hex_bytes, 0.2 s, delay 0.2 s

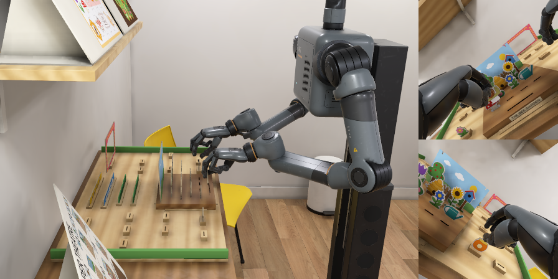R -10 621 1694, -41 91 -4, -91 -41 -9, 14, tips 18 45 122, 26 74 125, 6 76 125, -12 33 67. L 27 607 1464, -49 87 0, 87 49 -2, 0, tips 21 -58 113, 25 -68 125, 6 -65 128, -12 -33 68. Base. Camera 704, 1 31 95, 100 -3 0

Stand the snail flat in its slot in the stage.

800800800800800800DC68008008008008008008008008008008008008487F1834800800800FFF800800800800800800800800800800800800800800800
